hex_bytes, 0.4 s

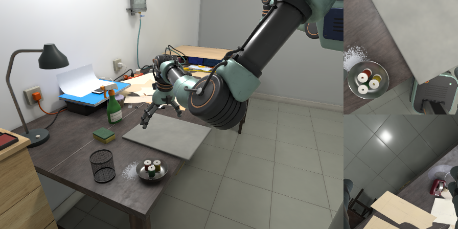R 490 212 1197, 0 100 0, -92 0 -39, 126, tips 0 -75 146, 12 74 147, -12 74 147. L -39 420 753, -9 98 17, 87 0 48, 126, tips 0 81 142, 12 -81 143, -12 -80 143. Camera 594, 0 47 88, 100 0 0

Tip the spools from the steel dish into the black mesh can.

8007FF80080080080000080080080080080080080080080049251E9EA81085D7A5000800800800800800800800800800
